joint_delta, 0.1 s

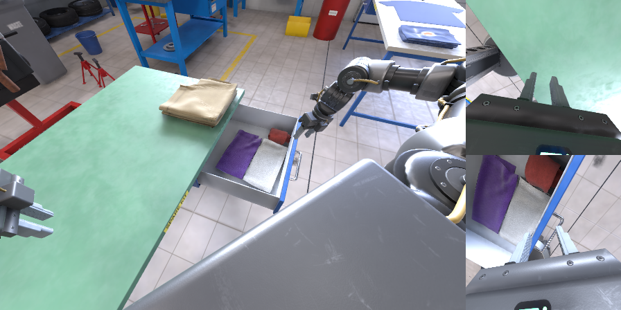R joints 91 84 -107 105 -62 0 -59, 405 -541 812, 17 14 -97, -18 -97 -17, 50. L joints 132 35 -121 137 -63 20 -83, 387 240 1001, 0 0 -100, 100 0 0, 28. Torso joints 679. Base. Head -30 54. Camera 114 -37 1365, 51 -29 -81, -50 -87 0

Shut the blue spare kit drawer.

R481551497527554507549500 B500500500
